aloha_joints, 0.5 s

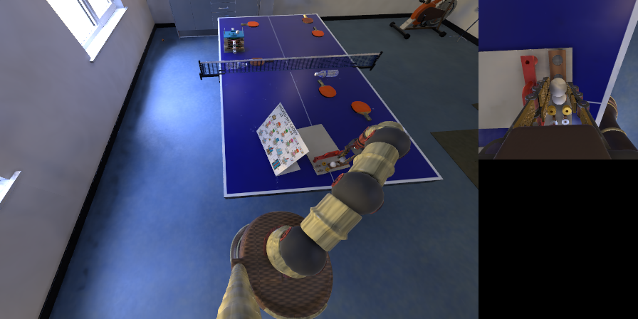R joints 47 57 23 51 0 48 31, 549 -558 89, 0 0 -100, -98 -21 0, 36. Torso joints 324. Base. Head -3 60. Camera 46 179 1039, 49 -2 -87, -5 -100 0
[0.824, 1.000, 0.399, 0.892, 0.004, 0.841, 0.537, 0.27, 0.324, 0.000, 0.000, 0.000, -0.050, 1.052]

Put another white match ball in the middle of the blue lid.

[0.824, 0.828, 0.362, 0.967, 0.003, 0.980, 0.538, 0.26, 0.324, 0.000, 0.000, 0.000, -0.050, 1.052]
